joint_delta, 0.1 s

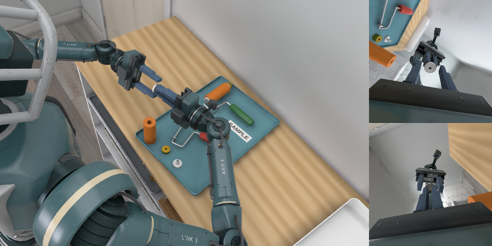R joints 39 41 -49 101 -42 47 13, 440 -21 189, 0 100 0, -5 0 -100, 10. L joints 51 44 -66 100 -27 41 22, 442 4 189, -2 -100 0, 38 0 93, 44. Torso joints 416. Base. Camera -28 -450 908, 48 34 -81, 64 -76 6

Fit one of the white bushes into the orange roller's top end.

R500500500500500500500497 L500500500500500500500477 B500500500
